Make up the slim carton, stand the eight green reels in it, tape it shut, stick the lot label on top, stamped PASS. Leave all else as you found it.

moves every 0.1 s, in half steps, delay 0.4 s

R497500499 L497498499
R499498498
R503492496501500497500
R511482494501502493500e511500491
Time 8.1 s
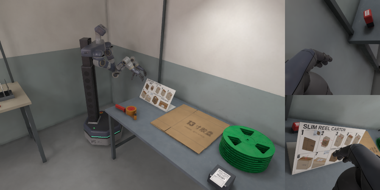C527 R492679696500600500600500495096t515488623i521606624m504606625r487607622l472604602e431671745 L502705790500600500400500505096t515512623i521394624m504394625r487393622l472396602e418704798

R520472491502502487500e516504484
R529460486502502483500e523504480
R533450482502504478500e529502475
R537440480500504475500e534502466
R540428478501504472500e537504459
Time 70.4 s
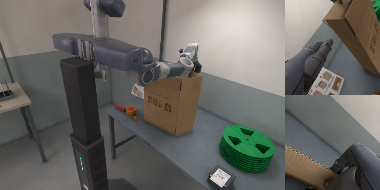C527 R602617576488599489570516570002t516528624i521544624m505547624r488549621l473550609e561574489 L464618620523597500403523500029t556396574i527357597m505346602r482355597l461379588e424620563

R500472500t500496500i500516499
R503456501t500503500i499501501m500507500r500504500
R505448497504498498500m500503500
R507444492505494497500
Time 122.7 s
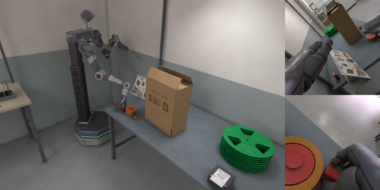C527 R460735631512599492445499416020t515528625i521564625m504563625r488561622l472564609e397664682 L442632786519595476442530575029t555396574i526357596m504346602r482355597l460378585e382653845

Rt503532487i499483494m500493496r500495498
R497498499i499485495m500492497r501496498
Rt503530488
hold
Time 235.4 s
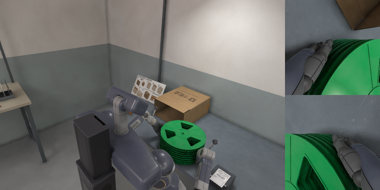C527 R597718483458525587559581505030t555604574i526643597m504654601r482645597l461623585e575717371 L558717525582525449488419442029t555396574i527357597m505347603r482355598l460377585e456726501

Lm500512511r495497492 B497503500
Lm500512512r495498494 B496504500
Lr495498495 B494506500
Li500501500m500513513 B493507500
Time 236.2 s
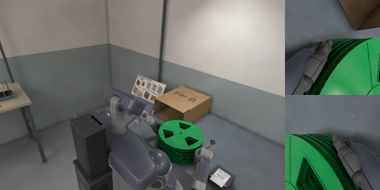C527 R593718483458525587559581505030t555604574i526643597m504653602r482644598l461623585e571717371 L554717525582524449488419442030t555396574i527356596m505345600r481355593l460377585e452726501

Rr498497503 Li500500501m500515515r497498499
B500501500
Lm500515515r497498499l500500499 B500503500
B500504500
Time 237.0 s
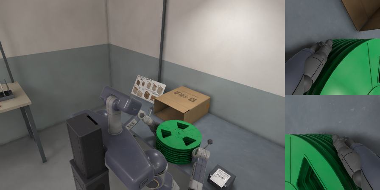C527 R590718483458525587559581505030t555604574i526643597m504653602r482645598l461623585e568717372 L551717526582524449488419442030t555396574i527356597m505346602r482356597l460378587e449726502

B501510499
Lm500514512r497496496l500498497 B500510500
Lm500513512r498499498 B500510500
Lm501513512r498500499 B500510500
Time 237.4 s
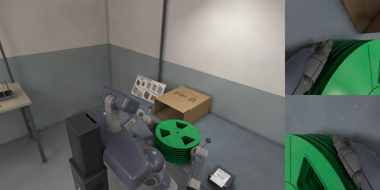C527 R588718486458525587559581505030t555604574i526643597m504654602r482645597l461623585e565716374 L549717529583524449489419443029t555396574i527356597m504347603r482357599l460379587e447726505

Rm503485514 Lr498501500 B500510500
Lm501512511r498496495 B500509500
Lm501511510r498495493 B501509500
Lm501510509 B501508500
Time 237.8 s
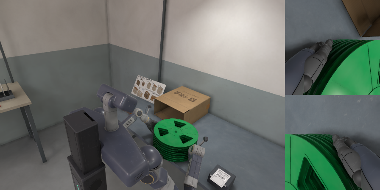C527 R585718489459525587559581505030t555604574i526643597m504654601r482645597l461623585e562716378 L546717532582525449489419442029t555396574i527356597m504348603r482356599l461379588e444726508

Rr498496505 B500507500
Lr498496494 B500506500
Rm502484515 Lm501511510r497496494 B500505500
Rr497496504 Lm501511510r498500499 B500504500
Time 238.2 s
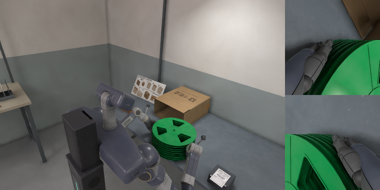C527 R582718492458525587559581505030t555604574i526643597m504654601r482645597l461623585e560716380 L544717535582525449489419443029t555396574i527356597m504348603r482355598l461379588e442726510

Lr497497494
Lm501511511r497497493
Rr497495505 B500501500
Lm501511511r497499495l499499498 B500502500
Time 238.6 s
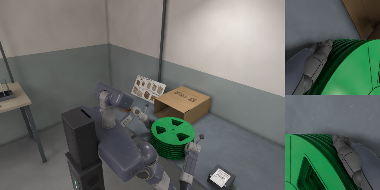C527 R581718494458525587559581505030t555604574i526643597m505654601r483646597l461623585e558716382 L542717537582524449489419443029t555396574i527356597m504347602r483355598l461379587e440726513

Rm502484515 Lr497495492l499499498 B500504500
Lr497497496 B500506500
B500507500
Rr497496505 Lr497497498l500498497 B500508500
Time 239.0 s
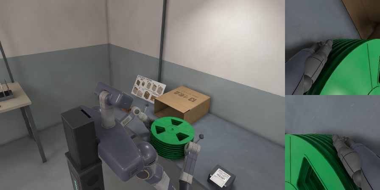C527 R580718494458525587559581505030t555604574i526643597m504654602r482645597l461623585e558716383 L542717537582525449489419443030t555396574i527356597m504346601r483355595l461378587e440726513

B500509500
B500509500
R483496511506494506500r497495505 Lr497497497l499498496 B501509500
Rr498494506 Lr497496495l499498496 B501510500
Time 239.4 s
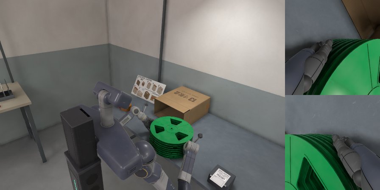C527 R578718497458525587559581505030t555604574i526643597m504654602r482645597l461623585e556716385 L540717539582524449488419443030t555396574i527356597m504346601r482355595l460378587e438726515

Rr498495505 Lm502513513r497498497l499498495 B500511500
Rr498496504 Lr497496496l499497495 B500510500
Lr496496495l499497494 B500509500
Lr496497496l500498497 B500509500
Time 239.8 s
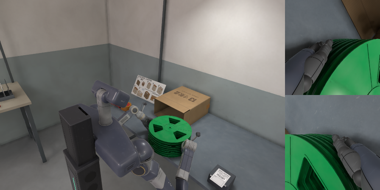C527 R576718499458525587559581505030t555604574i526643597m504653602r482645598l461623585e554716387 L537717542582524449488419443030t555396574i527356597m504346601r482355596l460378586e436726518

Rm503484514r498496503 Lr496499498 B500509500
Lm501514514 B500507500
Rr498497503 Lr496498497l500499498 B500506500
Rr498495505 Lr496498498 B500505500
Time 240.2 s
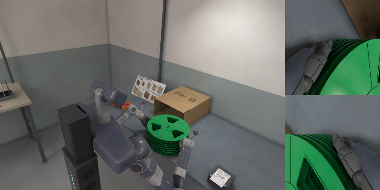C527 R573718503458525587558581505030t555604574i526643597m504653602r482644598l461623585e551716391 L534717546582524449488419443030t555396574i527356597m505346601r483354596l460376584e432726522

Ll499499498 B500503500
Rr498496505 Lr496498498l499499499 B500502500
Rr499496505 Ll499498497
Rm503485514 Ll500499499 B500501500
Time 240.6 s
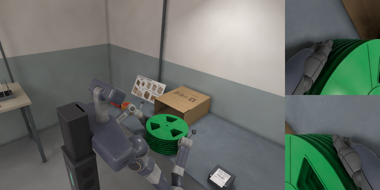C527 R571718505458525587558581505030t555604574i526643597m504653602r482644598l461623585e549716394 L532717548582524449488419443030t555396574i527356597m505346601r483355597l461377586e430726524

Rr498497503 B500502500
Lr495498498l501500500 B501504500
Rr498497503 Ll500500499 B501506500
Lm501513512 B500507500
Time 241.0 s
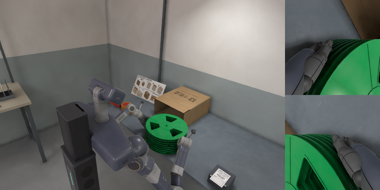C527 R570718505458525587558581505029t555604574i526643597m504653602r482644598l461623585e548716394 L532717548582524449488419442030t555396574i527356597m505346602r483355597l460377586e430726524

Rm503484515 Lr496498497 B500508500
Lm501513512r496497496 B500508500
Lr496498497 B500509500
Lr496497496 B500510500
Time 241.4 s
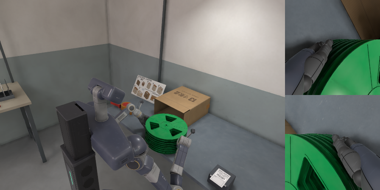C527 R570718507458526587559581504030t555604574i526643597m504654601r482645597l461623585e548716395 L531717550582524449488419443030t555396574i527356597m504347602r482355598l460378586e429726526

B500510500
Lm502513512 B500510500
Rm503483516r498496505 Lr496498497 B500510500
Lr496497496 B501510500
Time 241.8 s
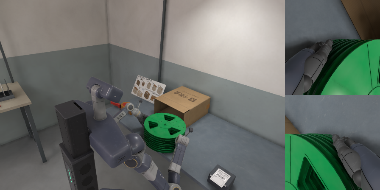C527 R567718510458525587559581505030t555604574i526643597m505654601r483645597l461623585e544716399 L528717553582525449488419443029t555396574i527356597m504347602r482355598l460377585e426726529

Lr496498497 B501509500
Rm502483516r498497504 Lr496497496 B500508500
B500507500
R482496510 B500507500
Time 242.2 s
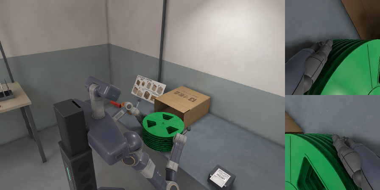C527 R564718513458525587559581505030t555604574i526643597m505654601r483646597l461623585e542716401 L525717556582524449488419443029t555396574i527356597m504347602r482355598l460377585e423726532

Rr497496505 Lr495498496 B500505500
Rr497495505 Lr495499497 B500504500
Rm502483515 Lm502512512r495498495
Rr497495505 Lr496499497
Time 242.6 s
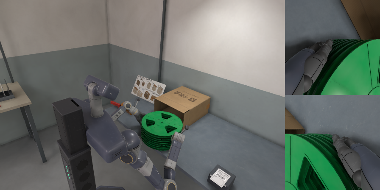C527 R561718516458526587559581505030t555604574i526643597m505654601r483646596l461623585e539716405 L523717559582524449488419443030t555396574i527356597m504347602r482355597l460377585e421726535

Lr496499498 B500501500
Rr498497502 Lm502514513r496499498 B500502500
Rm502486512r498498501 Lr496499499l500501501 B500504500
Rm502487511r498498500 Lm502514514l500500501 B500505500
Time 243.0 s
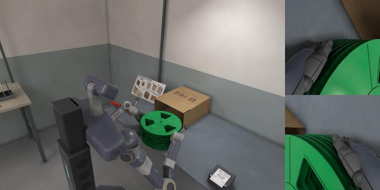C527 R561718517458526587559581504029t555604574i526643597m504651604r482644599l461623585e539716405 L522717560582525449489419442030t555396574i527356597m504346601r482355596l460377585e420726536

Rr498499499 Lm502514514r496499499 B500507500
Rm503487511r498499499 Lr496499499 B500508500
Rm503486513r498498500 Lm502514513r496499499l500500499 B500508500
Rr498498501 Ll500499498 B500509500
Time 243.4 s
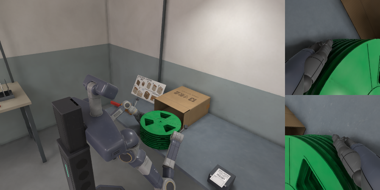C527 R560718518458526587558581504029t555604574i526643597m504652604r482644599l461623585e538716406 L521718561582525449489419442030t555396574i527356597m504346601r482356596l460377585e419726537

Rr498501498 Lr497498498l500500499 B501510500
Rm503484515r498498502l499501499 Lr497498498 B501510500
Rr498498503 B500510500
Rm503484516r498497504l499500500 Lr497498499l500500501 B500510500
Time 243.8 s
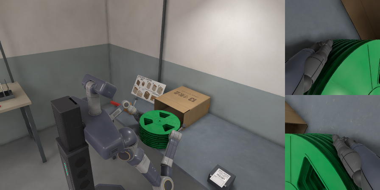C527 R557718521458525587558581505030t555604574i526643597m504654600r482645595l461623585e535716409 L519718563582524449488419443029t555396574i527356597m504347603r482357598l460377585e416726539

Rm503483516l500499501 Lm502512511 B500510500
Rm502483517r498497504 B500509500
Rm502482517r498497505 Lr497496496 B500508500
Rm502482517 Lm503511511 B500508500
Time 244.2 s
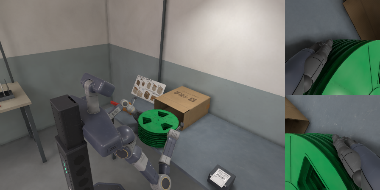C527 R554718524458525587558581505030t555604574i526643597m505655600r482646595l460624584e532716413 L516718567582524449488419443029t555396574i527356597m504348603r482357599l460377585e414726543

Rr498496505 Lm503511510 B500507500
Rm502481517 Lr497496495 B500505500
Rm502481517 Lr496496495 B501504500
Rm502481517 Lm502511511
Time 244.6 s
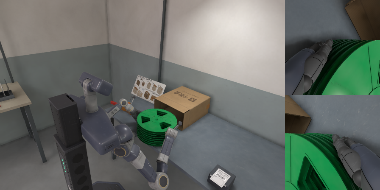C527 R552718527458525587559581505030t555604574i526643597m505655600r483646596l460623585e530716415 L513717570582524449488419443029t555396574i527356597m504347603r482356599l460377585e411726546

Rr497496504
Lr496498497 B500501500
B500504500
Rr498496504 Lm501513513 B500507500
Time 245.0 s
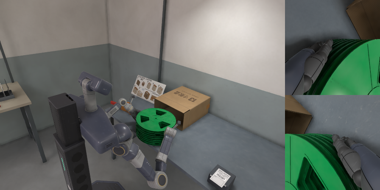C527 R551718528458525587559581505030t555604574i526643597m504654602r483645597l460623585e529716417 L512717571582524449488419443030t555396574i527356597m505346601r483354597l460377585e410726547

Lr495498497 B500508500
Lr495498497 B500509500
Rr498496505 B500509500
Lr495498496 B500507500
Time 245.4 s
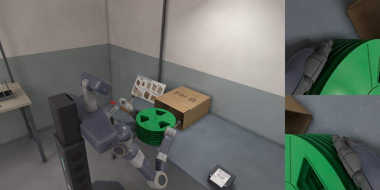C527 R550718529458525587559581504030t555604574i526643597m504653602r482645597l460623585e528716418 L511717572582525449488419443030t555396574i527356597m505346601r483354597l460377585e409726549

Lr495498496 B500504500
Rr498496504 B500502500
Lr495498496
Lr495499497
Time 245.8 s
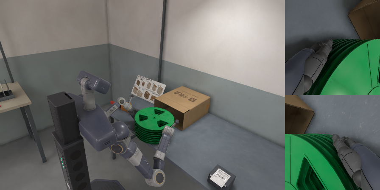C527 R547718532458526587559581504030t555604574i526643597m504653602r482645598l460623585e525716421 L508717575582524449488419443030t555396574i527356597m505346601r483354597l460377585e407726551

Lr495498495
Rr497497504 Lm501513512r495499497
Lr495498495
Lr495499495
Rr498494506 Lr495497493
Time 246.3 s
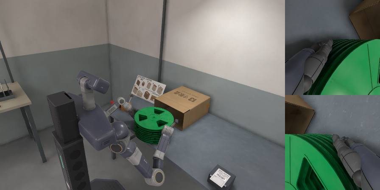C527 R547718533458526587559581504030t555604574i526643597m504653602r482644598l460623585e525716421 L508717576582525449488419442030t555396574i527356597m504347602r483355597l460377585e406726552

Rr497497503 Lr495496492
Rm502484515r498494506 Lr495497494
Rm502484514r498496503 Lr495497495l500502502
R487494505508496502500r498497503 L500496491496504493500m502514514r495497496
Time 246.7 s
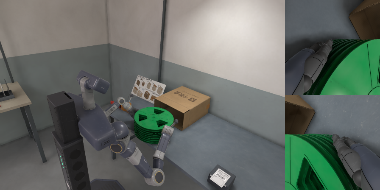C527 R547718533458525587559581505029t555604574i526643597m504653603r482645598l460623585e525716421 L508717576582525449489419442030t555396574i527356597m504346601r482354596l460377585e406726552

R489492501510496501500r498498501 L493494495498504492500r495497497l500502501
R493486495514498497500m503486513r498499500 L480490504500502488500m502515514l500500499
R497480486516498491500m503487512r499500499 L469486515506500485500r496497498l500499498
R501478481518500488500r500501499 L463484520511498483500m502512510r498499499
R505486479518500483500m500490507r502502499 L463484520516498480500m501503503r503501502l500499500
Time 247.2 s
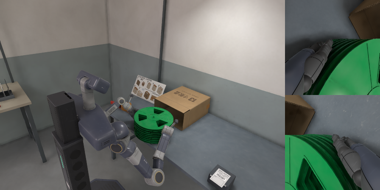C527 R547718532458525587559581505029t555604574i526643597m504651604r481643600l460623585e524717421 L508717576582524449488420442030t555396574i527356597m504346601r481355594l460378586e406727551

R505488484523502476500m502493505r502502499 L472488515523498476500m500495496r505503505
R502494492527502467500m501497502r502501499 L485492506529496470500m499491492
R500496496529502461500m499507494e424540494 L494496501535496467500m498490491
R498498496531502460500m498510492 L496498497538496465500m499492492r501501502l500499499
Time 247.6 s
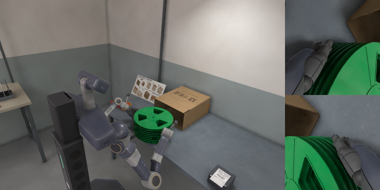C527 R547714529460519590565575513025t555604574i526643597m505643612r480643599l460623585e517722417 L501715580585519451481425436023t555396574i527356597m506360614r477352592l460377585e402730544

R501498502531502460500m498510491 L500498500539498467500
R504500507526498460500m499510490 L505500504538500470500
R518508520516490464500 L519508517535508481500
R535518535506480465500 L538516532533518493500
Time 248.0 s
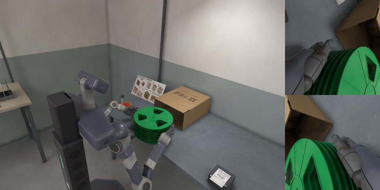C527 R548713528465510593582552525024t556604574i526643597m506641613r482644598l460623585e500730416 L499713581590510457468448421028t555396574i527356597m505349605r482354597l460377585e400736528

R548522549496474468500 L553520542532526501500
R552522558491472471500 L560522547531530506500e514460620
R542514564491472475500 L565518539524528507500
R529508569494476481500 L569512526517524506500
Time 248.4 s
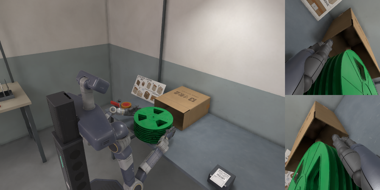C527 R551714531462505592591522536029t556604574i526643597m504653602r482644598l460623585e502730416 L502714584589505455457479412030t555396574i527356597m505346602r483355598l460376584e400735529

R525502571497484490500e556460569 L571504520511514503500
R528498567e544462567 L567498522505506502500
R537496550499506498500e528472551 L552498533501494502500
R547496531499516498500e516482533 L532498546500482500500
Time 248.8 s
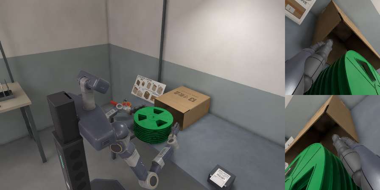C527 R561719544446519582584506554030t556604574i526643597m504653602r482644598l460623585e522720427 L516719593577519440439494421030t555396574i527356597m505346602r483355598l460376584e407726552

R553496510500528500500e507492512 L512498555500472500500
R562496496500536500500e504496498 L500496562500466500500
R566498496500534500500e509492504 L502498565500466500500m499499499
R567498506500528500500e513484520 L510498568500470500500m499497497r500499498
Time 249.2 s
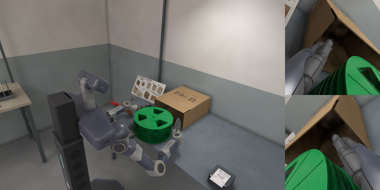C527 R567720556444522580583504556030t555604574i526643597m504653602r482644598l460623585e528715436 L528719598575522438437496422030t555396574i527356597m505347602r483355598l460376584e414720558

R556498515500522500500m499504496e513482527 L516498558501478502500r500499497
R538498515500514500500e508486527 L517498539503486501500m500496495
R515498506e503494514 L507498512502494499500m500496496r500499499
R490498494502498499500m500507491e497502495 L493498488500502500500m501495495
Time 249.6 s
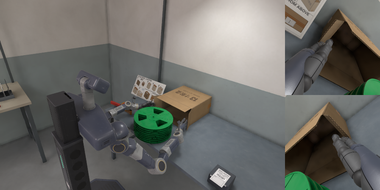C527 R583719557465522591594505535028t555604574i526643597m505651605r483644598l460623585e530712439 L531719613588521458458495410028t555396574i527356597m505350606r483356599l460376584e417718560

R460498481502488499500m500508490e491514475 L481498460500510500500m501494493
R433498470500482500500m500508490 L467498436500518500500m501493491
R421498457499480498500 L451498424500520500500m500494492
R416498443500480500500 L438498420500520500500m500494492
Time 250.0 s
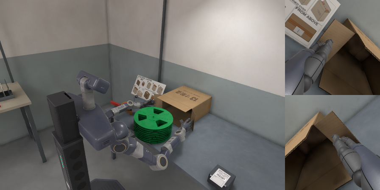C527 R589719560473522594596505527028t556604574i526643597m504650607r483644598l460623585e531710441 L534719620591521465465496407028t555396574i527356597m503350607r482355597l460376584e419717561

R418500433502484504500m500498502e461532433 L428500423499514498500m500497496
R422502429503492505500m500497504 L424500428494508497500m500500499
R425502434505500513500m500497504 L431502428485500494500m500501501e457540421
R425502443510508522500 L440504428479492491500
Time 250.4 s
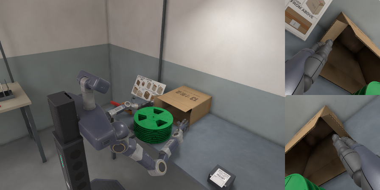C527 R578719554463522591593504537031t556604574i526643597m504657598r483644598l460623585e528714433 L527719609587522456456495410030t555396574i527356597m505347603r482355597l460376584e413722557

R427504451512512525500 L448504430474488489500m500500499
R430502456512514525500 L452502433474486489500m500500499
R443500467509512520500e399536499 L464500447479488491500m500500499
R460498481508508514500e428522506 L477500462485492494500m500500499
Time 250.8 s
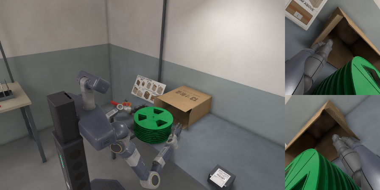C527 R560720538459516590591509540030t556604574i526643597m504654601r483644598l460623585e511725416 L510720592587515452453491412029t555396574i527356597m504348604r482355597l460376584e400733536

R477498492e463512507 L489500481m500499499
L496500493497500499500m500495494
hold
L498498496
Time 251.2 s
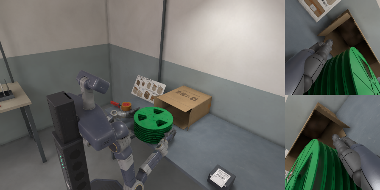C527 R549720530468503595593521531030t555604574i526643597m504654602r483644598l460623585e493732415 L502720582592503460461479410028t555396574i527356597m504351607r482355597l460376584e400737518

hold
Re485506518
Re466514537
R497498499e462514544
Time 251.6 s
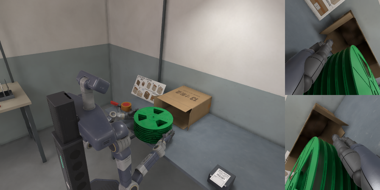C527 R547720530469501595592523530030t555604574i526643597m504654602r483644598l460623585e488734416 L500720580592500461463477410028t555396574i527356597m504350606r482355597l460376584e400737514

Re467510539
Re474506532
Re482504526
Re486504519
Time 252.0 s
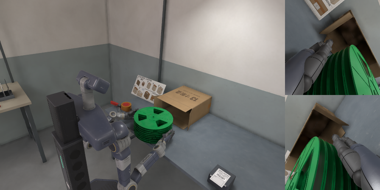C527 R547720530468500595592523531030t555604574i526643597m504654602r483644598l460623585e483736422 L500720579592500461462477410028t555396574i527356597m504350606r482355597l460376584e400737514

hold
Re492502514
hold
Re492500511
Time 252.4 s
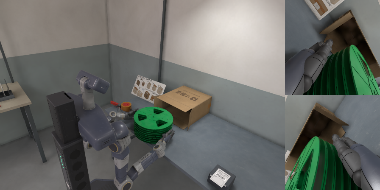C527 R546719530468501595592523531030t556604574i526643597m504654602r483644598l460623585e478737428 L500720579592500461462477410028t555396574i527356597m504350606r482355597l460376584e400737514

hold
hold
Re497500506
hold
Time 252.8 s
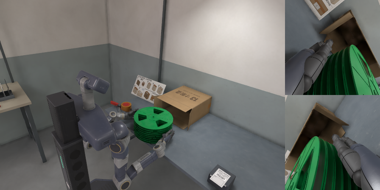C527 R546719530468501595592523531030t555604574i526643597m504654602r483644598l460623585e476737431 L500720579592500461462477410028t555396574i527356597m504349606r482355597l460376584e400737514

hold
hold
hold
R497502499 L502500495
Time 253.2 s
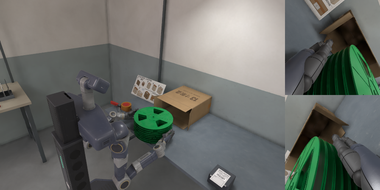C527 R546719530468500595592523531030t555604574i526643597m504654602r483644598l460623585e475737432 L500720579592500461462477410028t555396574i527356597m504349606r482355597l460376584e400737514

R496506500 L506504490
R492508502 L513508482502502499500
R489510506 L519510476
R485508510 L519508476
R482506512 L517504477
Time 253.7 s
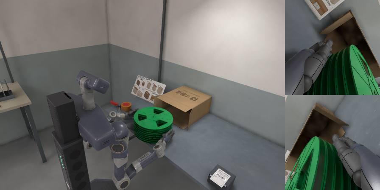C527 R546720530468501595592523531030t555604574i526643597m504654602r483644598l460623585e475737432 L501720579592500461462477410028t555396574i527356597m504349606r482355597l460376584e400737513

R483502514 L516500480
R482500517 L516500480
R482498517 L517500477l500501501
R480498518t499500500l501499501 L518500474m499499498
